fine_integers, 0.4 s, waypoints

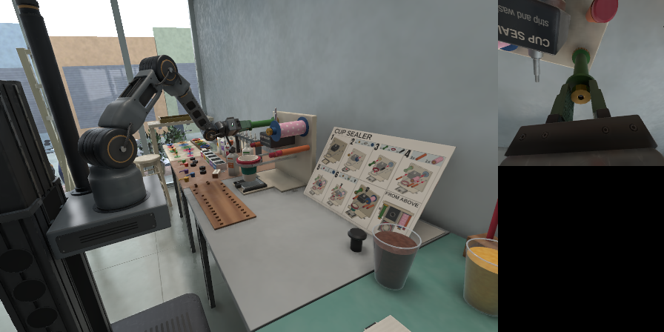R 620 277 275, 100 -2 0, 2 90 -44, 28. Base. Camera 151 -766 452, 39 87 -32, 90 -43 -7
61957,27673,27524,-3440,15412,-3776,2831,0,0,0

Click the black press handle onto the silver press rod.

61959,27693,27482,-3312,15432,-3656,3838,-4,0,-2
